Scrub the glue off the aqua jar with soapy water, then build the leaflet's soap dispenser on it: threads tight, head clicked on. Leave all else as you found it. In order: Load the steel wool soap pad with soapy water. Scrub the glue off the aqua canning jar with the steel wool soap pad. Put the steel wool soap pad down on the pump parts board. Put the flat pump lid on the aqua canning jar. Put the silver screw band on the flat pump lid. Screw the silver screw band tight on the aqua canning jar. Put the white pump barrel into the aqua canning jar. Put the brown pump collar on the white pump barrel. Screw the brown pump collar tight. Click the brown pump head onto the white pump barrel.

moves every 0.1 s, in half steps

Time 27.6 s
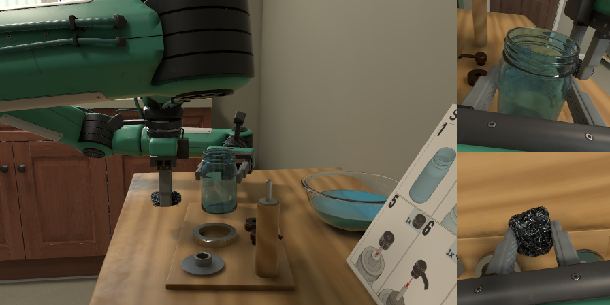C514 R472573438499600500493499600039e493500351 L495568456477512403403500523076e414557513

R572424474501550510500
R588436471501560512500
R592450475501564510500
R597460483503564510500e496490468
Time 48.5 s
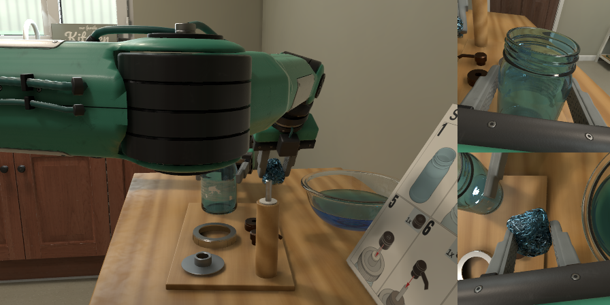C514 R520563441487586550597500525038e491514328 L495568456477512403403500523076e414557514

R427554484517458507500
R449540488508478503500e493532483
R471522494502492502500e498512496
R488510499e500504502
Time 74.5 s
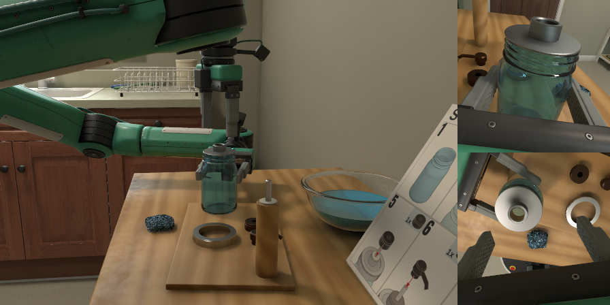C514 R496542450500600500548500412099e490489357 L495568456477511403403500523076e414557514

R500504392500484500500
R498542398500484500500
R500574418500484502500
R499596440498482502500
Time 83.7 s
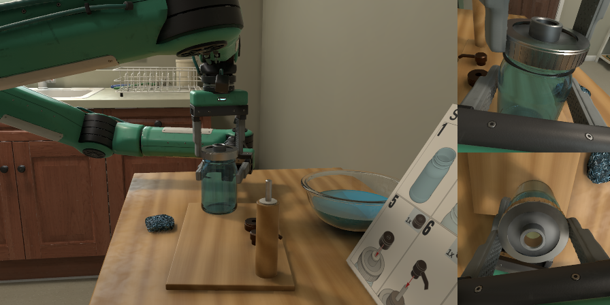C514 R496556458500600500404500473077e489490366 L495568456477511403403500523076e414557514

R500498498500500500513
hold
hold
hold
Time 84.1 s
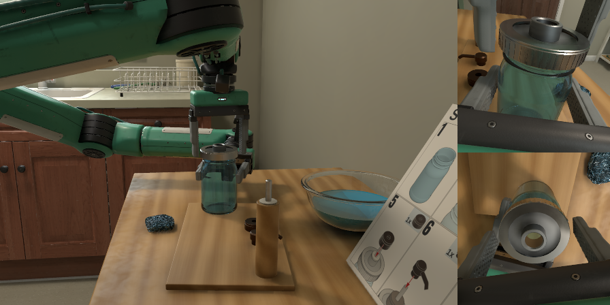C514 R496556458500600500404500473090e489490366 L495568456477511403403500523076e414557514

R498500500500490500500
R498502498500466500500
R498504498500438500500
R498500498500414500500
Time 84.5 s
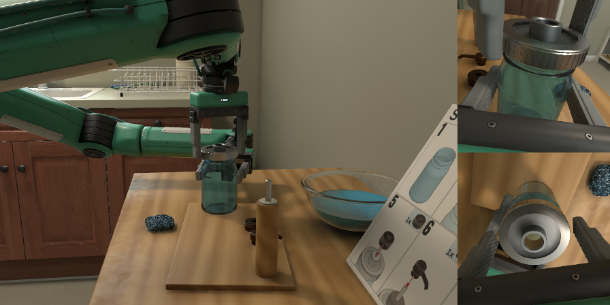C514 R496557458500600500414500449090e490491366 L495568456477511403403500523076e414557514

R496498498500398500500
R496496498500392500500
R498496498500392500500
R498498500500394500500
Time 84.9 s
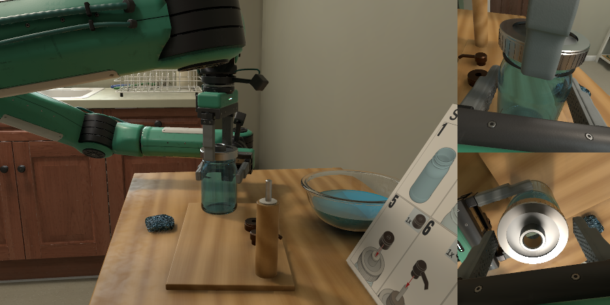C514 R496556458499600500476500403090e491494365 L495568456477511403403500523076e414557514

R498498500500394500500
R498498498500394498500
R500498498500394498500e500506502
R498498498500392500500
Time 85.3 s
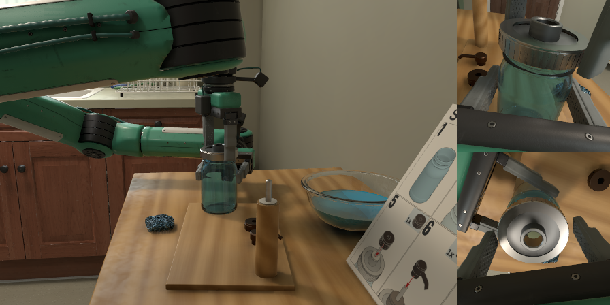C514 R496556458500600500554500416090e491496365 L495568456477511403403500523076e414557514

R498498498500394500500
R500498498500392500500
R500498498500392500500
R500498500500394500500
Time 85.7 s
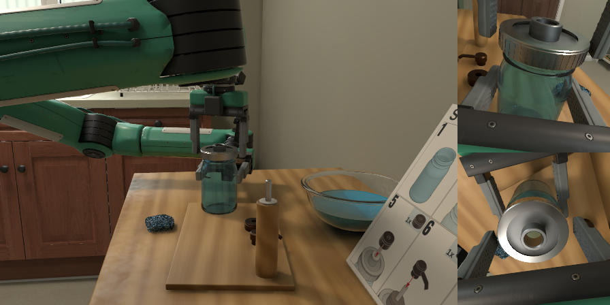C514 R496556458500600500598500482090e491499365 L495568456477511403403500523076e414557514

R500500500500394500500
R498500500500394500500
R498498500500394500500e500506502
R500498500500392500500
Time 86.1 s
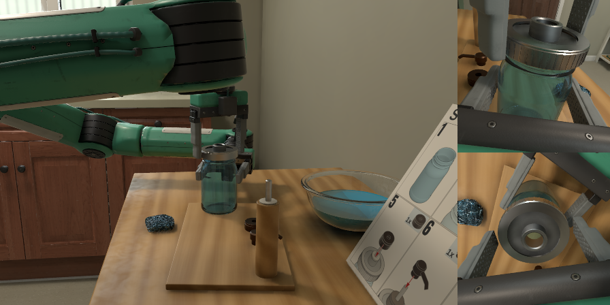C514 R496556458500600500581500558090e491500365 L495568456477511403403500523076e414557514

R500498500500392498500
R498498500500392500500
R498498500500392500500
R498500500500394500500
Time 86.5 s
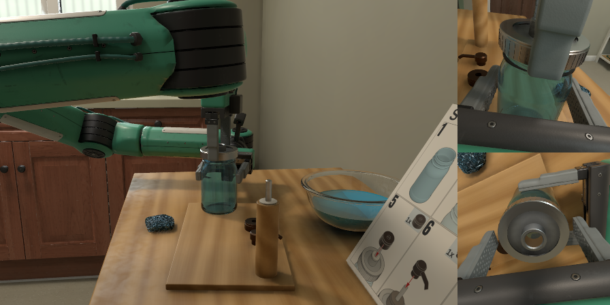C514 R496556458500600500512500599090e492502365 L495568456477511403403500523076e414557514

R498498500500400500500
R498498500500416500500
R498498498500442498500
R498498498500470498500
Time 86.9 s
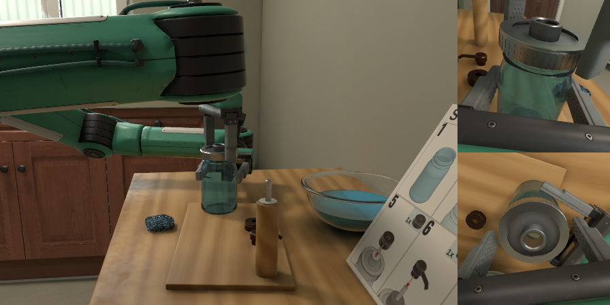C514 R496556458500600500452500588090e492503365 L495568456477511403403500523076e414557514

hold
hold
R498498500500502500460
R500500500500500500460
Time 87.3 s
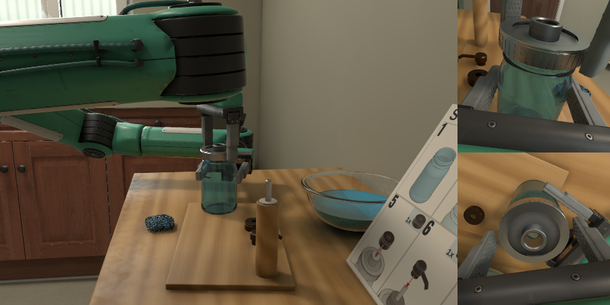C514 R496556458501600500449500586089e492503365 L495568456477511403403500523076e414557514

R500500498500500500460
R498498498500500500490
R498498498500502500490
R498500498500524500490e498492506
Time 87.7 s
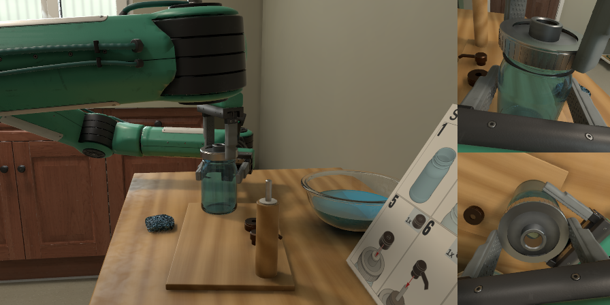C514 R496556458500600500449500586077e492503365 L495568456477511403403500523076e414557514

R500500498500556500500
R500500498500584500500
R500500498500604500500
R498500498500612500500
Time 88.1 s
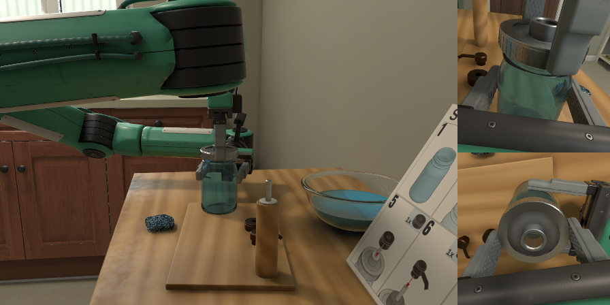C514 R496556458500600500505500600077e491501365 L495568456477511403403500523076e414557514

R498500498500614500500
R498500498500614500500
R498500498500614500500
R498500498500614500500
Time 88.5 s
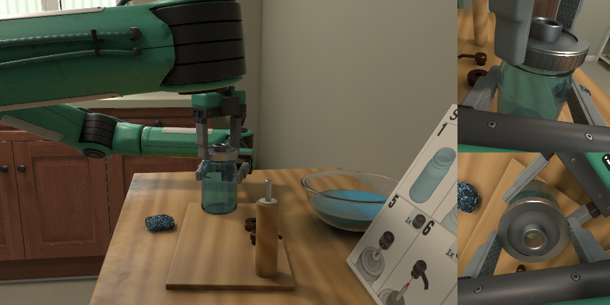C514 R496556458500600500579500561077e491500365 L495568456477511403403500523076e414557514

R498500498500614500500
R498500498500616500500e498490502
R498500498500616500500
R498500498500616500500
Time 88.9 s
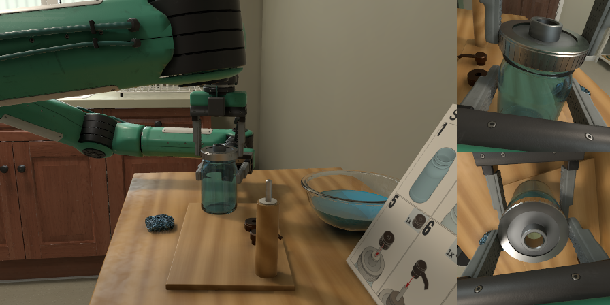C514 R496557458500600499598500478077e491498365 L495568456477511403403500523076e414557514

R498500500500614500500
R498500500500614500500
R498500500502616500500
R498500500502616500500
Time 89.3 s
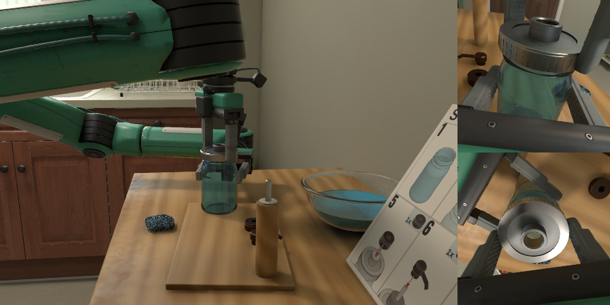C514 R496557458500600500546500411077e491497366 L495568456477511403403500523076e414557514

R498500500500614500500e496486504
R498500500500614500500
R498500500500612500500
R500500500500602500500
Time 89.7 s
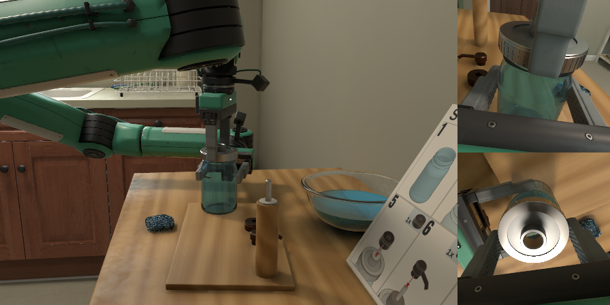C514 R496557458499600500463500407077e490494366 L495568456477511403403500523076e414557514

R500500500500586500500
R500500500500562500500
R500500498500542500500
R500500500500528498500
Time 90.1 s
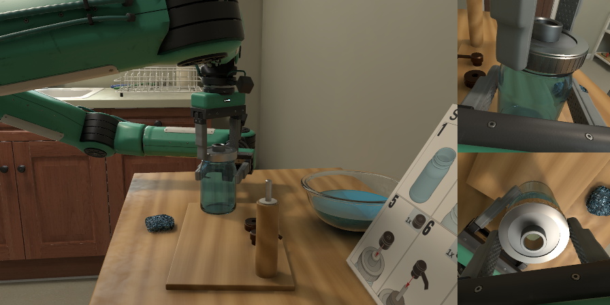C514 R496557458499600500426499433078e490492366 L494568456474512404404500526076e415556512

hold
hold
R500500500502506500500
hold
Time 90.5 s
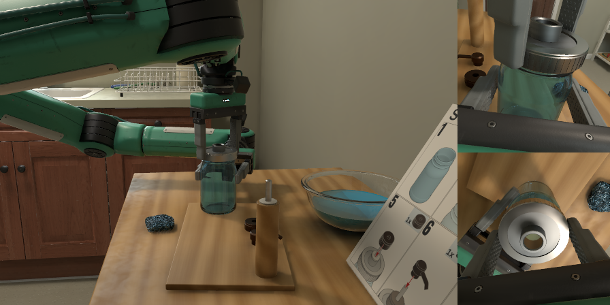C514 R496557458500600500423500436077e490492366 L494568456474512404403500526076e415556513

R500498500500506500520
hold
hold
hold
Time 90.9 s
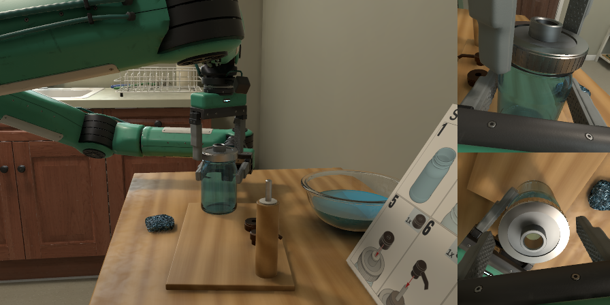C514 R496557458499600500422499437097e490492366 L495568456477512403403500523076e414557514

hold
R498488498
R498472498
R503448486
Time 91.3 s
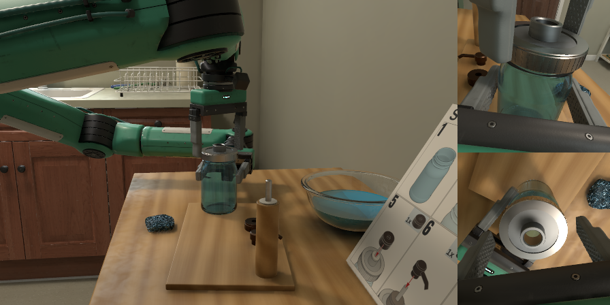C514 R496554458500600500422500438097e490491366 L495568456477512403403500523076e414557514

R509430465500498500500
R519436436
R527460410500496500500
R534480395500496500500
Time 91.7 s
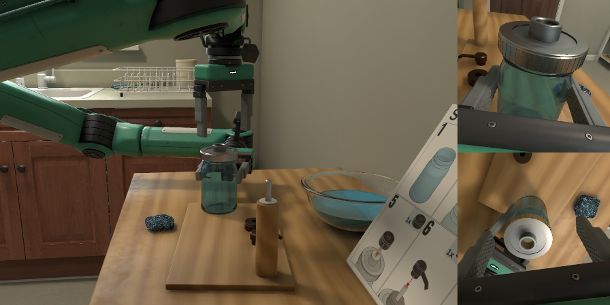C514 R500542445500600500423500436097e490486353 L495568456477512403403500523076e414557514

R536492391500496500500
R534500391
R534504391498498500500
R534508393498496500500e487512409
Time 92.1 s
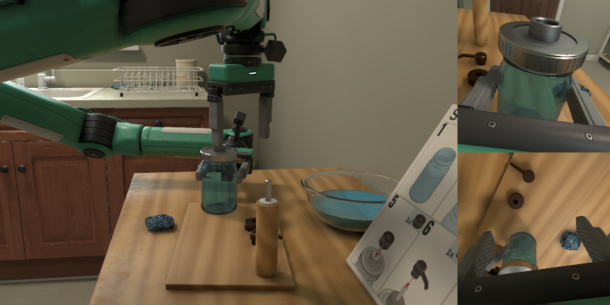C514 R508542421500600500424500435097e489488330 L495568456477512403403500523076e414557514

R534512395e483514413
R534514397e480516417
R529516406
R523512430
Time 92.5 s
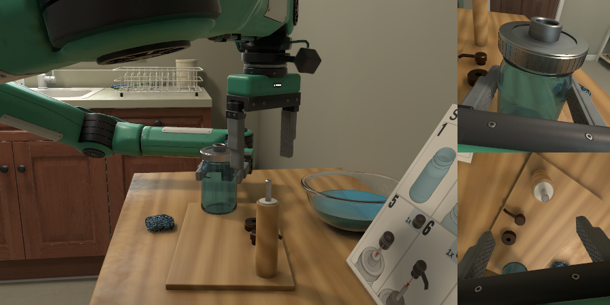C514 R515545399500600500425500434097e484491311 L495568456477512403403500523076e414557514

R513508455
R504502480
hold
R498498500
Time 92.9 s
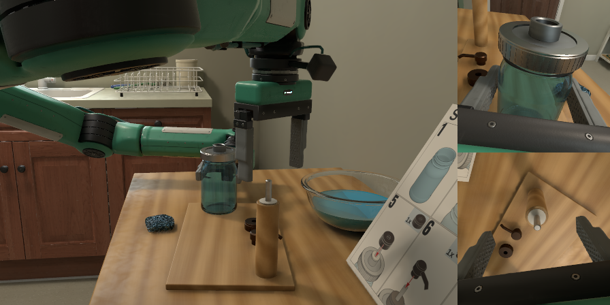C514 R517547392500600500425500434097e482493306 L495568456477512403403500523076e414557514

hold
R498498500500500500460
R496506500500500500460
R494518498500500498460
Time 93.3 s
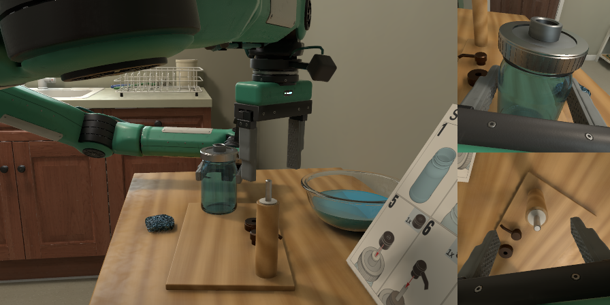C514 R517547392500600500425500434074e482493306 L495568456477512403403500523076e414557514

R492530499500500498461
R494540498500500500500
R496536500
R496522500
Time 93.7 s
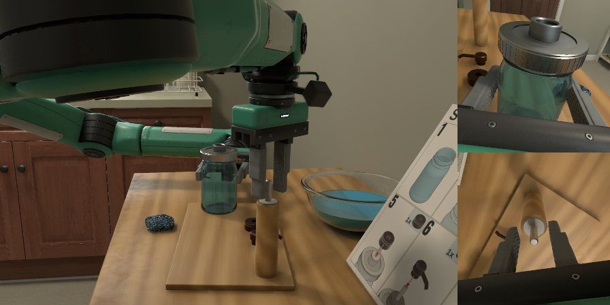C514 R516555392500600500425500434035e482496305 L495568456477512403403500523076e414557514

R496508500
hold
hold
hold
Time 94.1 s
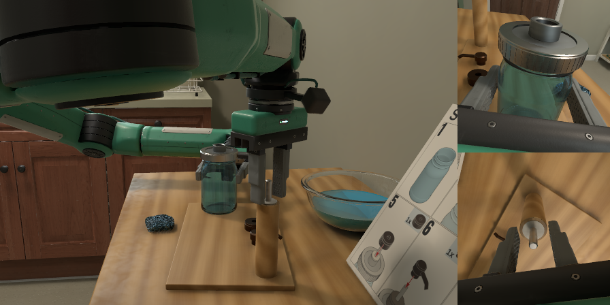C514 R516556392500600500425500434035e483497305 L495568456477512403403500523076e414557514

hold
R498498502
hold
hold
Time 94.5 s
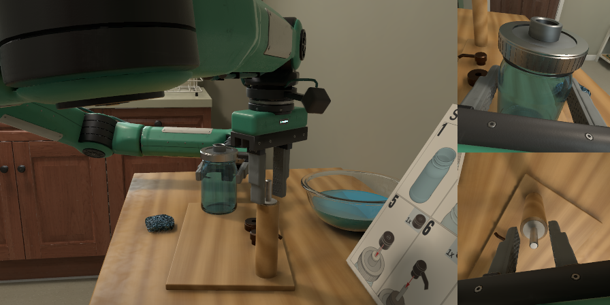C514 R516556392500600500425500434035e483497305 L495568456477512403403500523076e414557514

R498498502500500500465
hold
hold
hold
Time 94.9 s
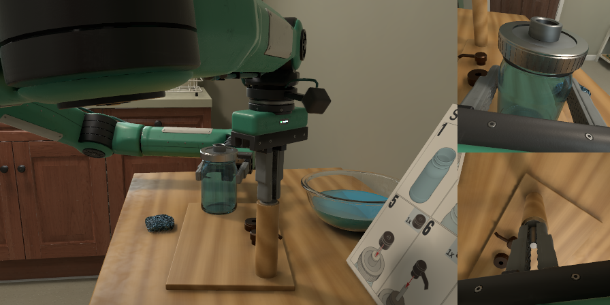C514 R516557392500600500425500434008e483497306 L495568456477512403403500523076e414557514

R498496500
R498482500
R498462500
R496430500e496470504
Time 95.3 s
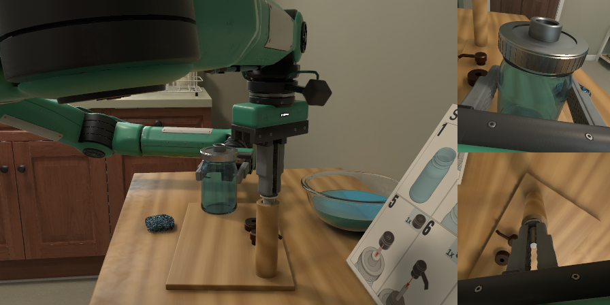C514 R516553392500600500425500434008e482495305 L495568456477512403403500523076e414557514

R496400500e495458508
R496380502e495454512
R494376504
R485392539500494500500
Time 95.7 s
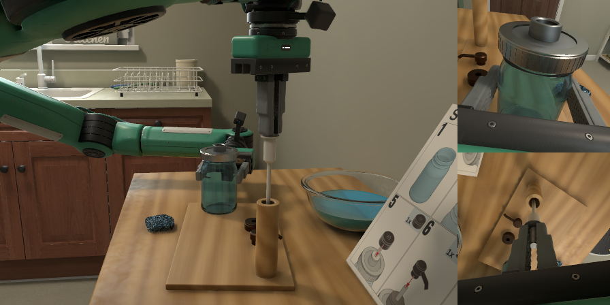C514 R516529393500600500425500434008e481485307 L495568456477512403403500523076e414557514

R472422580500486500500
R464448609498478500500
R461460617500472500500
R459470619500468498500e512470607
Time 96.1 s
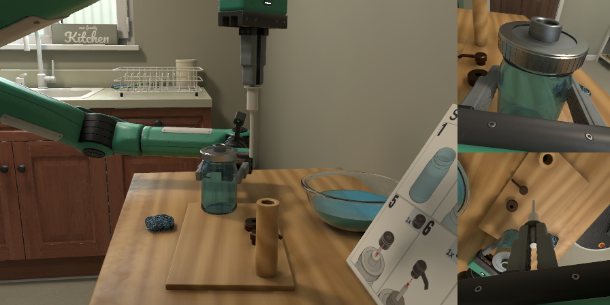C514 R509515414500600500436499423008e485478326 L495568456477512403403500523076e414557514

R459474619500468498500
R459480621500468500500
R459490621502468500500
R461502617502470500500
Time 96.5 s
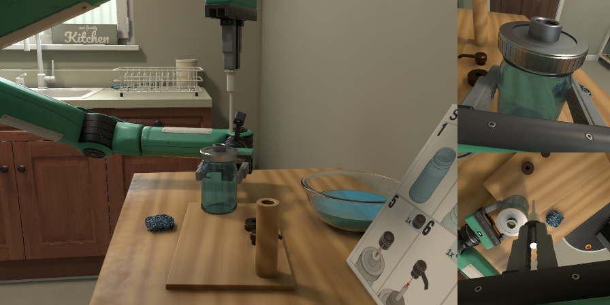C514 R501511440500600499457499410008e486473351 L495568456477512403403500523076e414557514

R462514609502476500500
R474526576502486500500
R487532539502494498500
R495522512
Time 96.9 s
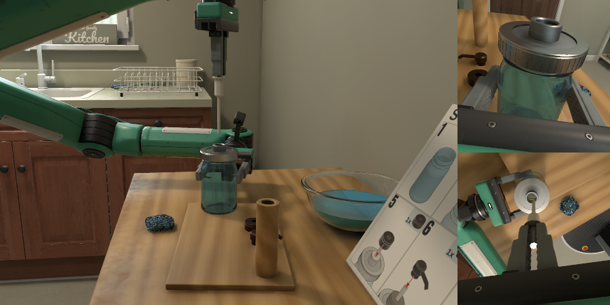C514 R496516458500600500469500405008e485475366 L495568456477512403403500523076e414557514

R498508502500500500500
hold
R498498498
hold
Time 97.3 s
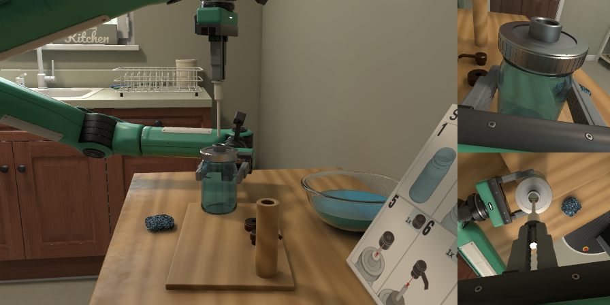C514 R496518458500600500469500405008e485476367 L495568456477512403403500523076e414557514

R500510498
R502526498
R500548498
R498564498
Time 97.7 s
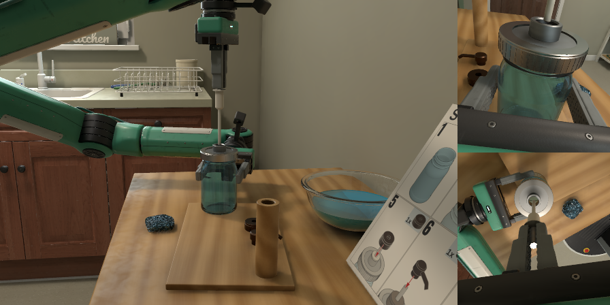C514 R496524458500600500469500405008e486478366 L495568456477512403403500523076e414557514

R498574500
R500572500
R498562500
R498548500
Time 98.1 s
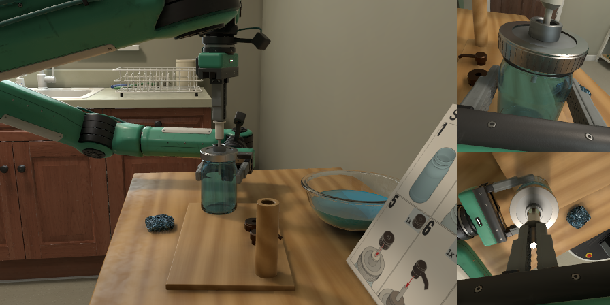C514 R496539458500600500469500405008e488486366 L495568456477512403403500523076e414557514

R498542498
R498540498
R498534498e502512504
R498524500
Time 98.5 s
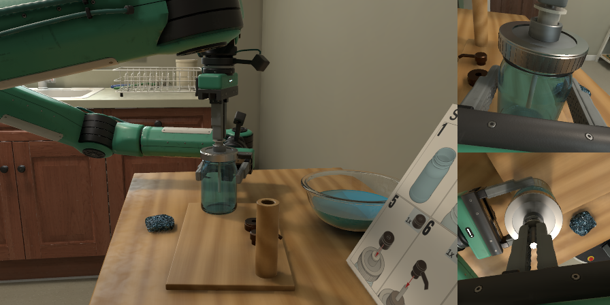C514 R496548458500600500469500405008e489489366 L495568456477512403403500523076e414557514

R498510500
hold
hold
R498500500502500500540
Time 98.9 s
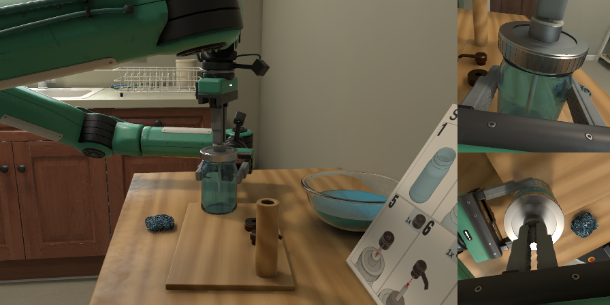C514 R496550458500600500469500405008e490490366 L495568456477512403403500523076e414557514

R498500498500500500540
R500498498500500500536
hold
hold
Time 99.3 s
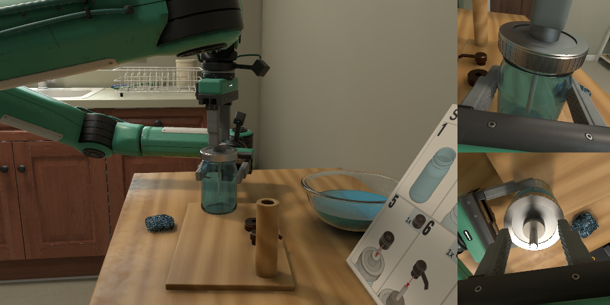C514 R496550458500600500469500405056e490490365 L495568456477512403403500523076e414557514

hold
R498492500
R498478500
R500458496500496500500
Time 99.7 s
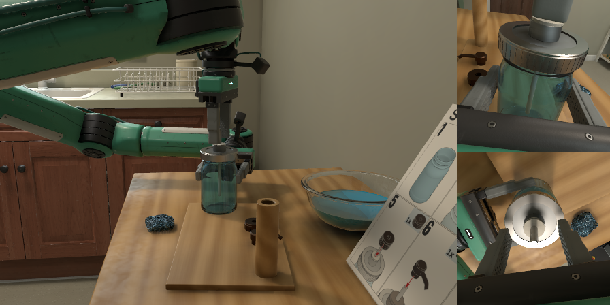C514 R496548458500600500469500405056e489489366 L495568456477512403403500523076e414557514

R505432488500486500500
R516422473500468500500
R531440454500446500500
R542474441500430500500
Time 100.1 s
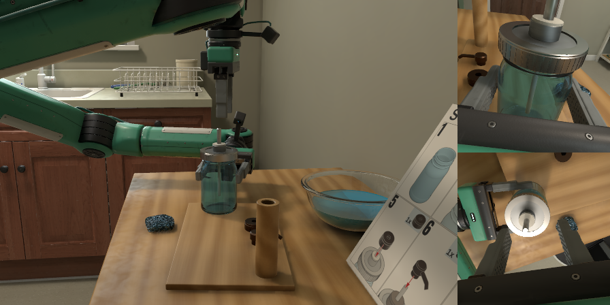C514 R500534453500600500493500400056e489484360 L495568456477512403403500523076e414557514

R546508440500422500500
R542536445498420498500
R535556453500420498500
R527566462500420500500
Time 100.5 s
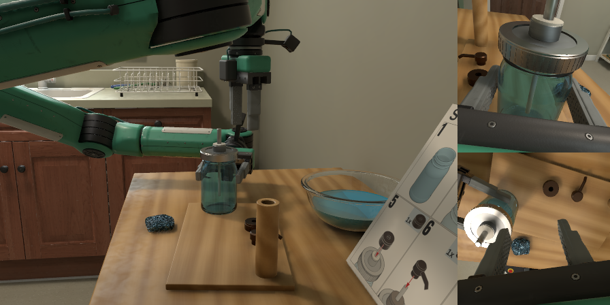C514 R509541441500600501550500414056e491491349 L495568456477512403403500523076e414557514

R520572470500420500500
R514576477500420500500
R513578481500422498500e505538490
R509580487500426498500
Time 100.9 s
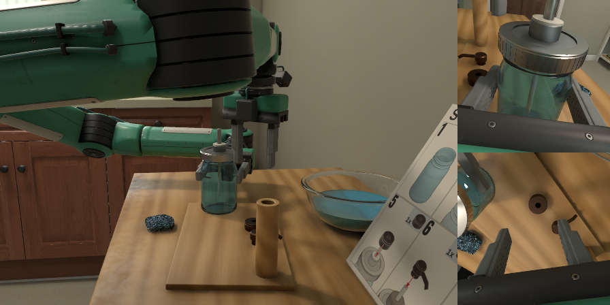C514 R513558435500600500591500457056e493500344 L495568456477512403403500523076e414557514

R505584492500434500500
R502580494500450500500
R500556498500474500500
R498532500500490500500
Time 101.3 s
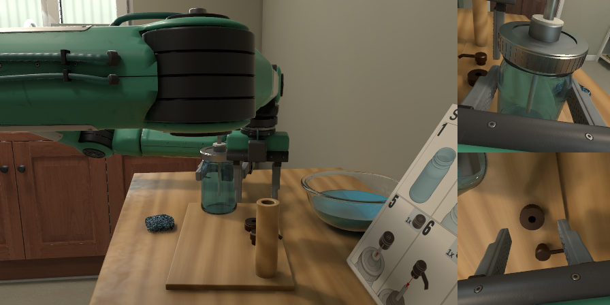C514 R514574434500600500600500493056e493509344 L495568456477512403403500523076e414557514

R498514500
hold
hold
R496508498
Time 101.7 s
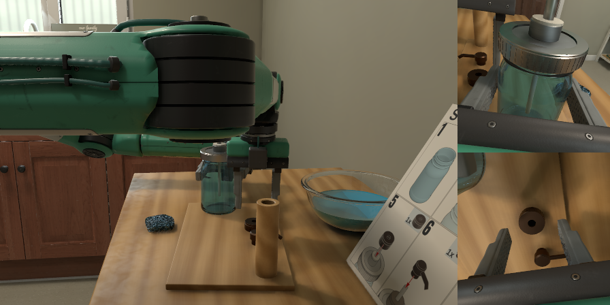C514 R514576434500600500600500495056e493510344 L495568456477512403403500523076e414557514

R494520496
R494534494
R496540496500500498500
R498534498
